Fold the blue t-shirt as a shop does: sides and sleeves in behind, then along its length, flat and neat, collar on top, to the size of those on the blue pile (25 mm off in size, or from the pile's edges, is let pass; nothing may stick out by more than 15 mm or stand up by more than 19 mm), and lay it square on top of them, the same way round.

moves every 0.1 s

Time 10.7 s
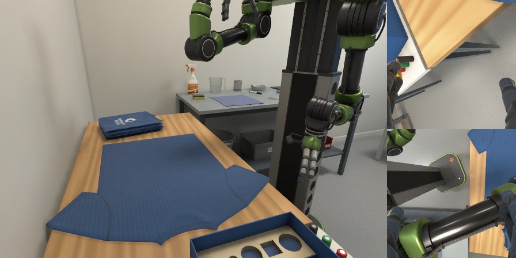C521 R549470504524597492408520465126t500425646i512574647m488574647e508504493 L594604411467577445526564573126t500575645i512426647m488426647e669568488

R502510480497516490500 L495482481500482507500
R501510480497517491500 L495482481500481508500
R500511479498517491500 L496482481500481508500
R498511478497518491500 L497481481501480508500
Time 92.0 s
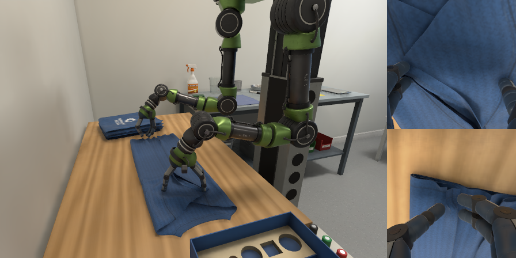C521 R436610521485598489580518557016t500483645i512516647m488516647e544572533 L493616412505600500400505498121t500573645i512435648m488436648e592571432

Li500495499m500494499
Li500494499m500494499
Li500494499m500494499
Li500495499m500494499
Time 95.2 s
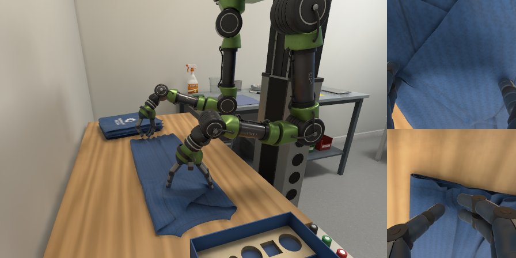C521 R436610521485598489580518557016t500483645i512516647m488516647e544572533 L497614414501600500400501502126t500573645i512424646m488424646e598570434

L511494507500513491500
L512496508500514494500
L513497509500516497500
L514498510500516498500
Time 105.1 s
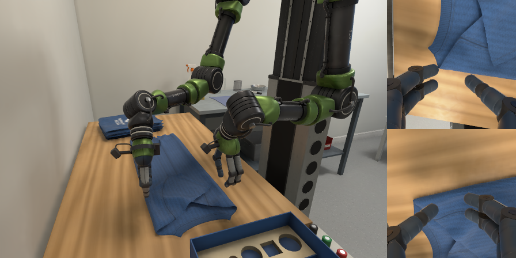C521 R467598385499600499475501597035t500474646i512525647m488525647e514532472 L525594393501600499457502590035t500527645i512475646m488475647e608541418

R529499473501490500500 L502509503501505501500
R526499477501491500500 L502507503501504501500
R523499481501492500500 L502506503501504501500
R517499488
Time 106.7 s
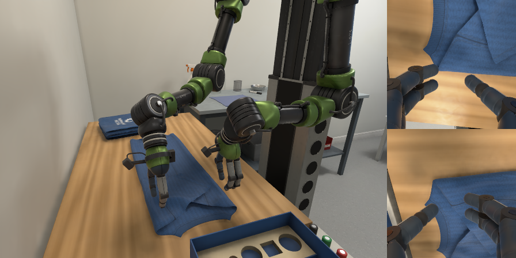C521 R478598375500600500463500593035t500474646i512525647m488525647e515529465 L525598394500600500463500593035t500527645i512475646m488475647e609540418

R504531500 L499532501
R504533500502499501500 L499533501501499500500
R504531499 L500531501
R504527499 L500527501
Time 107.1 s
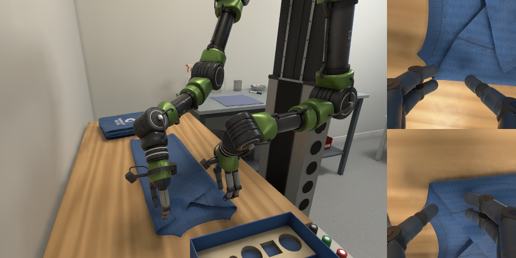C521 R479608375499600502462498592035t500474646i512525647m488525647e514527462 L525608394500600501462499592035t500527645i512475646m488475647e607541418

R504523499501499501500 L501524501
R503520500 L501520501
R503516500 L501517501
R502513501501500501500 L500513501
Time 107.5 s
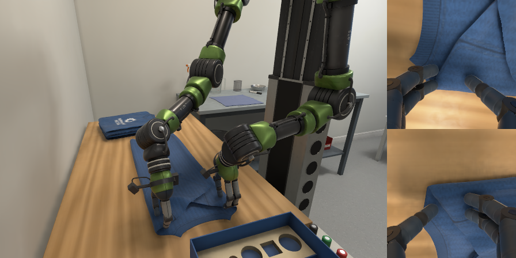C521 R480615374499600503461496592035t500474646i512525647m488525647e513524458 L525615394500600501461499592035t500527645i512475646m488475647e606541417

R502509501 L500509501
R502506501 L500506501
R502503501500500500500
R501502501i500500499m500500499
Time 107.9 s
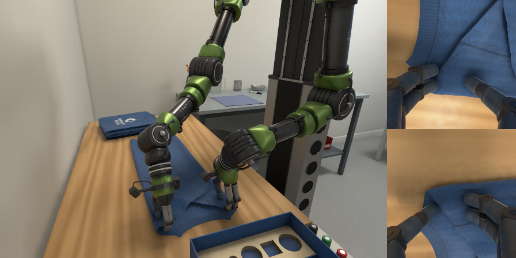C521 R480617374498600504461495592035t500474646i512525647m488525647e512523456 L525617395500600501461499592035t500526645i512474646m488475646e606541417

hold
Lm500499500
hold
Lm500499501
Rt500504500i500497501m500497501 Lt500497501i500504501m500503501
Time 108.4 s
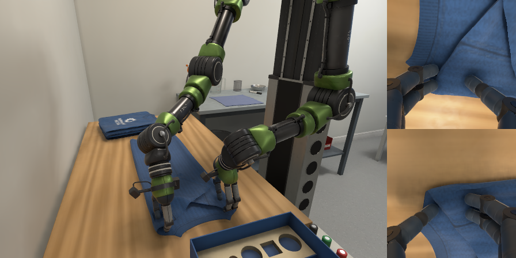C521 R480617374498600504461495592035t500474645i512526646m488526646e512523456 L525617395500600501461499592035t500526645i512474646m488475646e606541417

R501501503t500505500i500496501m500496501 L500501502t500496500i500504500m500504500
R500501504t500505500 L499501503t500495500i500505500m500505500
R500501505t500505500i500495500m500495500 L499501504t500495500i500506500m500505500
R500501505t500505500i500494500m500495500 L499501504t500495500m500504500
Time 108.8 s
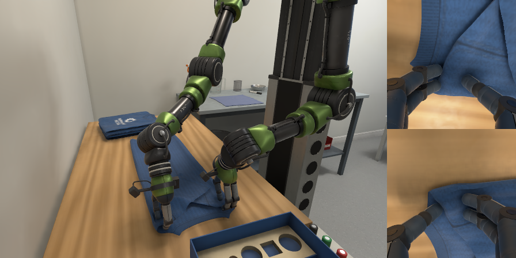C521 R479617375498600504461495592025t500480645i512522647m488522647e512523456 L524617395500600501461499592025t500521645i512480647m488480646e606541417

R500501505t500505500m500495500 L499501504t500495500i500505500m500504500
R500501505t500505500i500495500m500495500 L499501504t500495500i500506500m500504500
R499502505t500505500i500494500m500495500 L500501504t500495500i500506500m500504500
R499502505t500505500m500495500 L500501505t500495500i500506500m500504500
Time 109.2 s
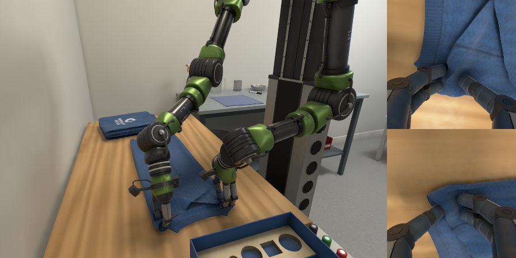C521 R479617376498600504461496592015t500485646i512517647m488517647e512524458 L524617396500600501461499592016t500517646i512485647m488483646e606541417

R499502505t500505500i500494500m500495500 L500501505t500495500i500506499m500504500
R499502506t500505500i500494500m500495500 L499502505t500494500i500507499m500505500
R499502506t500505500i500494500m500494500 L499502504t500494500i500507499m500505500
R499502506t500505500i500494500m500494500 L499502504t500494500m500505500
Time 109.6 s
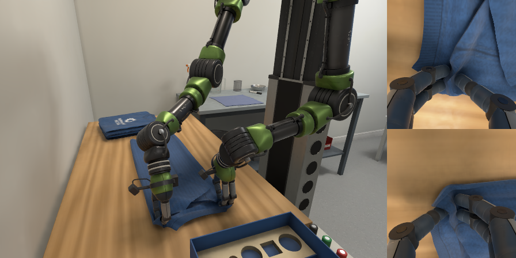C521 R479617377498600504461496592006t500490646i512512647m488513647e513525459 L524617397500600501461499592008t500512646i512489647m488486647e606541416

R499502506t500506500i500493500m500494500 L500502504t500499499i500506499m500506499
Rt500501499i500493499m500493499 L500502505i500507499m500507499
R500503505i500492499m500493499 L500502504
Ri500497499m500493499 Li500507499m500506499
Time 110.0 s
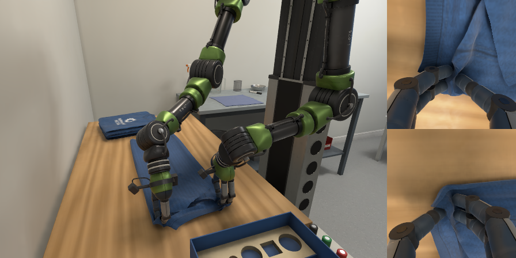C521 R478617378498600504461496592003t500488646i512509648m488508648e513526460 L523617398500600501461499592006t500514646i512493647m488489647e606541416

Rm500493499 Lt500499499i500507499m500506499
Ri500496499m500497499 Li500507499m500506499
Rt500510496i500490496m500492496 Lt500499500i500502499m500506500
Rt500518491i500484493m500486493 Lt500499500m500506500
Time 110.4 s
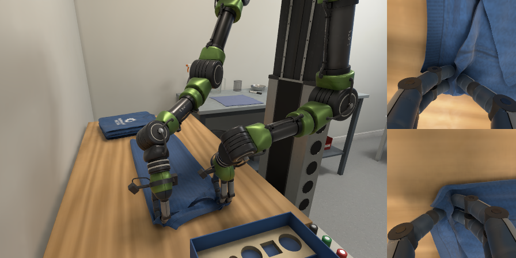C521 R478617378498600504461496592001t500489646i512507647m488506647e513526460 L523617398500600501461499592005t500516646i512495648m488492648e606541416

Rt500524487i500480490m500482490 Lt500495498i500506497m500504498
Lt500486494i500513495m500510495
Rm500484492 Lt500478489i500519491m500516491
Ri500482491 Lt500477488i500519490m500517491
Lt500478489
hold
R500498503 L501497502
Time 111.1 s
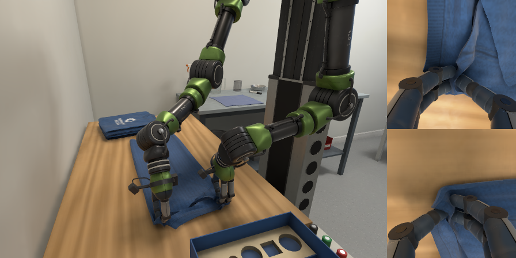C521 R478617378498600504461496592000t500490645i512506647m488505646e513526460 L523617398500600501461499592001t500514645i512497647m488494646e607541416

R500493504 L501492502
R499487505 L500486504
R498481506 L499481506
R497476509499500500500 L498477509
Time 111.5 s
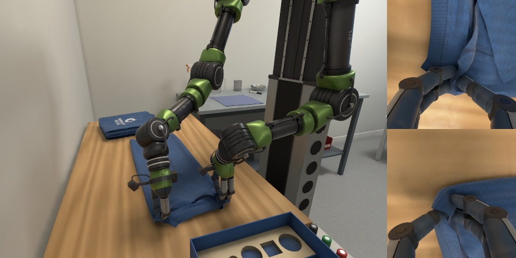C521 R478614379498600504461496592000t500491645i512505647m488505646e514528463 L523614399500600501461499592000t500513645i512497647m488495646e607541416

R497473511 L497474511
R495472515499501499500 L496472514
R494472518499501499500 L495472517
R493473521 L493473521
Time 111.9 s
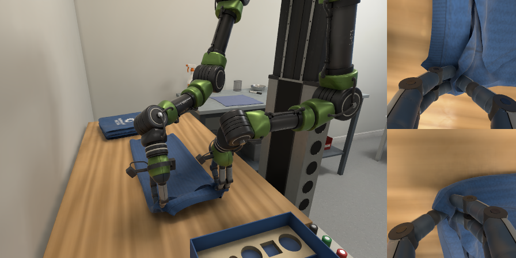C521 R477606383499600503462497592000t500491645i512505647m488505646e516531469 L522606403500600501461499592000t500513645i512497647m488495646e609541415

R492474523 L492474523
R491476525499500500500 L491476526
R490479527 L490479527500501500500
R490482528499500499500 L490482528
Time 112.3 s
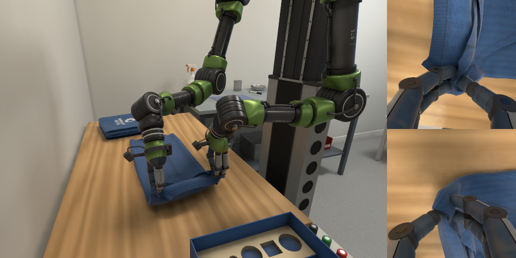C521 R474598390499600501462498592000t500491645i512505647m488505646e518535475 L519598410500600501462499592000t500513645i512497647m488495646e610541412

R490485528499500499500 L490485528
R490488527 L491488527500500500500
R491491525499501500500 L491491525
R492493522 L492493522
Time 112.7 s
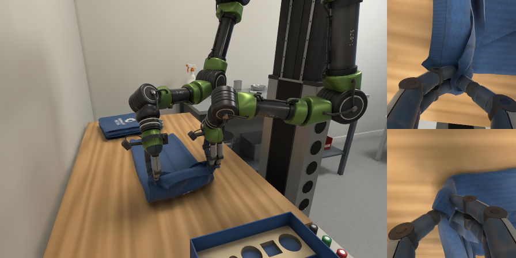C521 R470594398500600500462500593000t500491645i512505647m488505646e519537481 L515594418500600500462500592000t500513645i512497647m488495646e608541409

R494495520 L493494520
R496496514 L496496514
L498498509500500500500
hold
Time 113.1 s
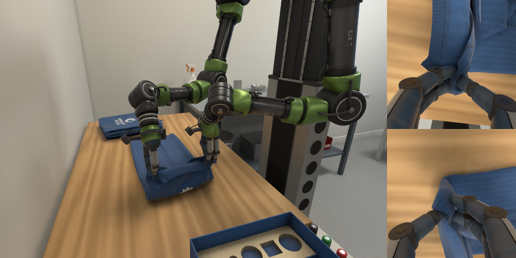C521 R469593402500600500463500593000t500491645i512505647m488505646e520538484 L513593422500600500462500592000t500513645i512497647m488495646e606542407

hold
hold
hold
B500494500
B499481500
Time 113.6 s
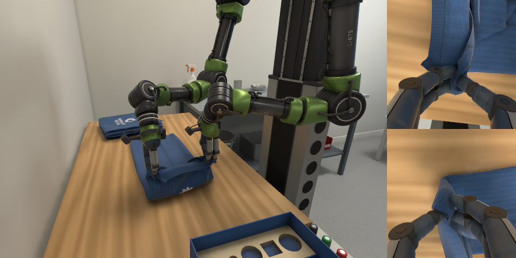C521 R469593403500600500463500593000t500491645i512505647m488505646e520538484 L513593423500600500462500593000t500513645i512497647m488495646e606542408

B498466500
B497453500
B497444500
B496440500
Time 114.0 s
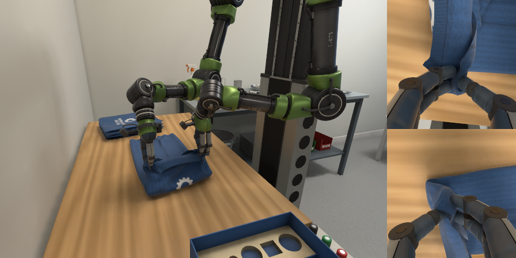C521 R462593420500600500463500593000t500491645i512505647m488505646e513538501 L507593440500600500462500593000t500513645i512497647m488495646e599542424

B496442500
R501499498500500500500 B497448500
R502499497 B498458500
R502500497 B498471500
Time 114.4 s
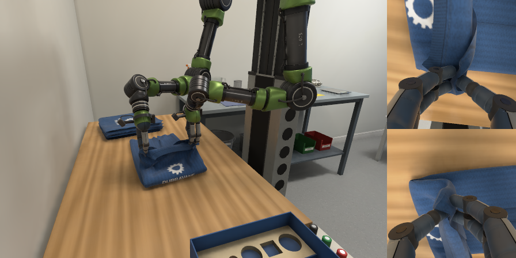C521 R454593441500600499463501593000t500491645i512505647m488505646e505538521 L498593461500600500462500593000t500513645i512497647m488495646e592542445

B499487500
hold
hold
hold
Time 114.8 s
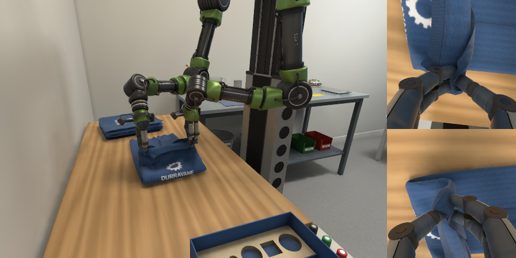C521 R453593443500600500463500593000t500491645i512505647m488505646e504538524 L498593463500600500462500593000t500513645i512497647m488495646e591542448

hold
hold
hold
hold
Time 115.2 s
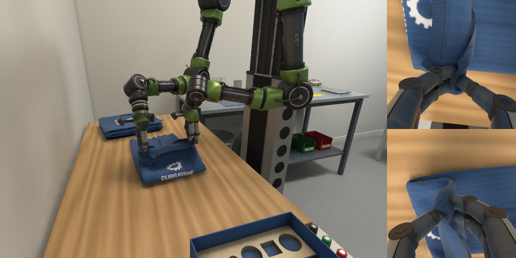C521 R453593443500600500463500593000t500491645i512505647m488505646e504538524 L498593463500600500462500593000t500513645i512497647m488495646e590542448

hold
hold
hold
hold
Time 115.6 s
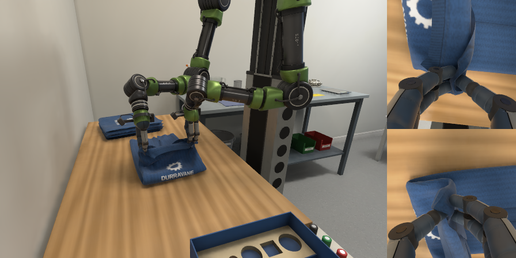C521 R453593443500600500463500593000t500491645i512505647m488505646e504538524 L498593463500600500462500593000t500513645i512497647m488495646e590542448

hold
hold
B500493500
B499480500
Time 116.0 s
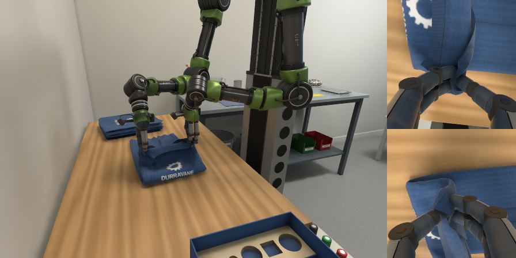C521 R453593444500600500463500593000t500491645i512505647m488505646e504538525 L497593464500600500462500593000t500513645i512497647m488495646e590542448

B498464501
B497452501
B497443500
B497439500
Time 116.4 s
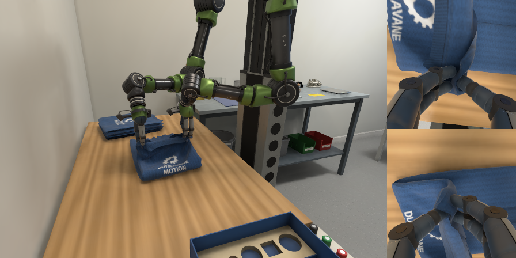C521 R446593461500600500463500593000t500491645i512505647m488505646e497538542 L491593481500600500462500592000t500513645i512497647m488495646e583542465

B497441500
B498449501
B498460500
B499474500
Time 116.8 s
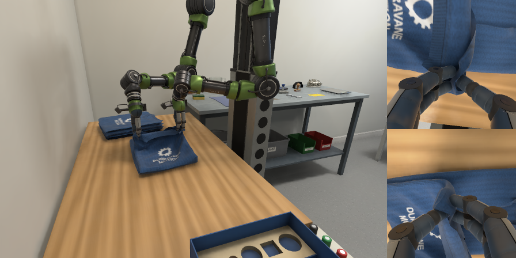C521 R437593482500600499462501593000t500491645i512505647m488505646e489538561 L482593502501600500462501592000t500513645i512497647m488495646e575542485

hold
hold
hold
hold
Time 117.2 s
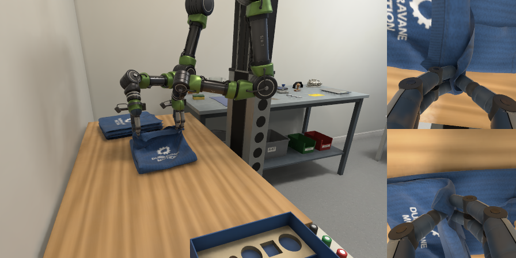C521 R437593482500600500462500593000t500491645i512505647m488505646e488538564 L482593503500600500462500592000t500513645i512497647m488495646e575542488

hold
hold
hold
hold
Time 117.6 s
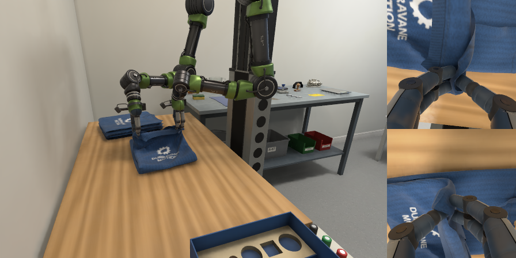C521 R437593483500600500462500593000t500491645i512505647m488505646e488538564 L481593503500600500462500592000t500513645i512497647m488495646e574542488

hold
hold
R500496503 L500496502
R498493507 L499493506
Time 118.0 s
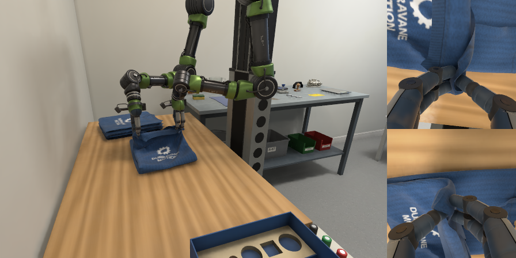C521 R437593483500600500462500593000t500491645i512505647m488505646e488538564 L482593503500600500462500592000t500513645i512497647m488495646e574542488

R497490511499500500500 L497490509
R496488513 L496488512
R495489515 L495489514
R493490517499500500500 L495490516
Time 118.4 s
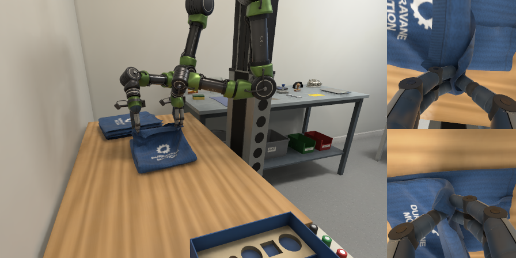C521 R436590486500600499462501593000t500491645i512505647m488505646e488539566 L480590506500600500462500592000t500513645i512497647m488495646e573542487

R492494520 L494494518
R492497522499500499500 L493497520
R491500525 L492501522500501500500
R490502525499501499500 L491503524
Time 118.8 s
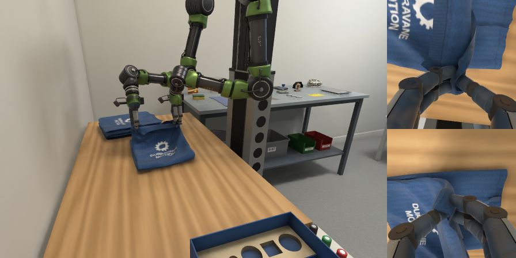C521 R433589492501600498462502593000t500491645i512505647m488505646e489539569 L478589512500600500462500593000t500513645i512497647m488495646e570543486

R490505526499501500500 L492506523
R491509524499501500500 L493510521
R492514523499500500500 L494515519
R493517521499500500500 L494519517
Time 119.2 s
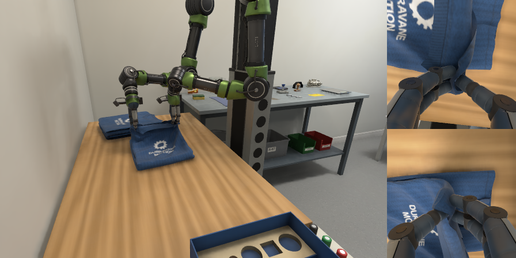C521 R430591500501600497463503593000t500491645i512505647m488505646e490540572 L475591518501600500463500593000t500513645i512497647m488495646e566543485

R494520518499500499500 L495521515
R495521516 L496521513
R495521514499500500500 L497520511
R496520512499500500500 L497519509501501501500
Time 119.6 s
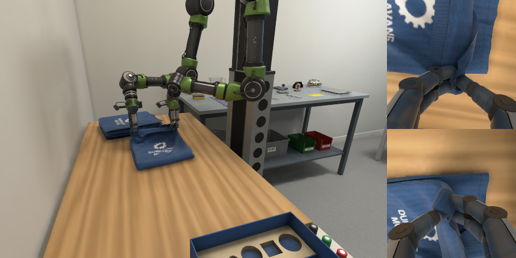C521 R428598505502600496463505593000t500491645i512505647m488505646e490541574 L474598522501600500463500593000t500513645i512497647m488495646e564543486

R497519510498500500500 L498518507
R498517508 L499517506
R498516506 L500515505
R499513505 L500512504
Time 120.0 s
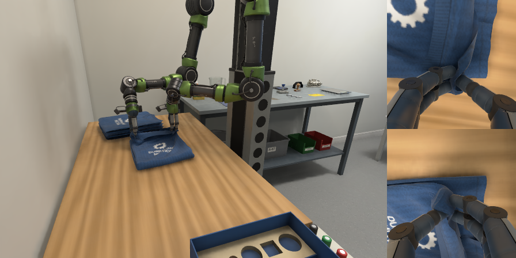C521 R426603508502600494463506593000t500491645i512505647m488505646e490541575 L473604525500600500464500593000t500513645i512497647m488495646e563543486

R499509503 L500508502
L500504501
hold
hold
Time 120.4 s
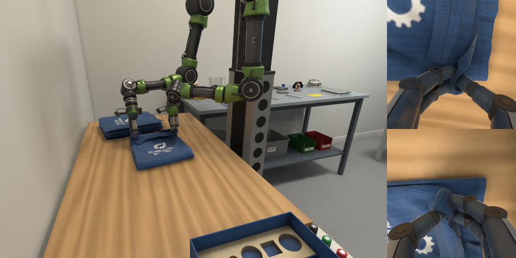C521 R426606509502600494463506593000t500491645i512505647m488505646e490541575 L472606525500600501464499593000t500513645i512497647m488495646e562543486

hold
hold
hold
hold
R501499499
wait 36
R501501502499500500500 L500501502
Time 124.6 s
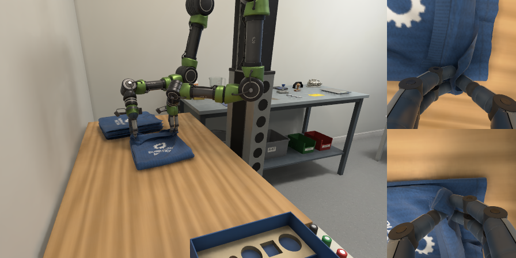C521 R426606508502600494463506593000t500491645i512505647m488505646e490541575 L472606525500600501464499593000t500513645i512497647m488495646e562543486

R500502503 L499502504
R499503505 L498503506
R498504506499500500500 L498504508
R498506507498500499500 L497505508
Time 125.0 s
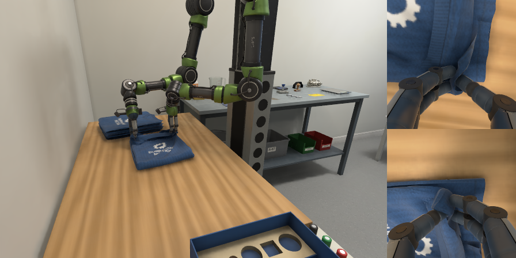C521 R426607509502600493463507593000t500491645i512505647m488505646e490541576 L472607526500600501463499593000t500513645i512497647m488495646e561543486

R498507507 L498506508
R498508506498500499500 L498508507
R498508505498500500500 L498508507
R499508504 L498509506
